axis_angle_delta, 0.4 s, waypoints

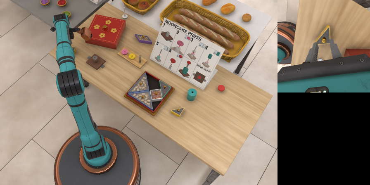R 624 334 75, 0 0 -100, 97 22 0, 34. Base. Camera -411 -443 1536, 47 14 -87, 25 -97 -2

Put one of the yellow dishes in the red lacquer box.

position: 0.0 0.0 -2.9; rotation: 0.82 0.58 0.05 0.1
base: 0.0 0.0 0.0
